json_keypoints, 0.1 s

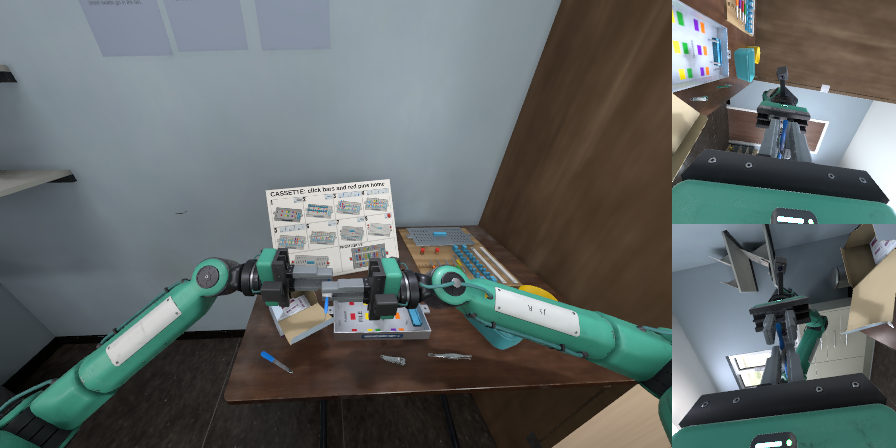R 432 -2 989, 0 100 0, 0 0 -100, 9. L 464 1 988, -7 -100 0, -1 0 100, 17. Base. Camera 145 -4 1296, 86 -3 -50, -4 -100 0
{"right": {"points": [431.6, -121.9, 989.4, 431.7, -1.8, 1003.3, 431.8, -1.9, 974.7]}, "left": {"points": [472.3, 120.7, 987.7, 463.9, 1.0, 1006.4, 464.5, 0.9, 969.0]}, "base": [0.0, 0.0, 0.000]}

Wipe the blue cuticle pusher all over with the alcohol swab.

{"right": {"points": [431.5, -121.7, 989.4, 431.7, -1.7, 1003.0, 431.8, -1.7, 975.1]}, "left": {"points": [471.2, 120.7, 986.9, 463.0, 0.9, 997.1, 463.3, 0.9, 976.7]}}
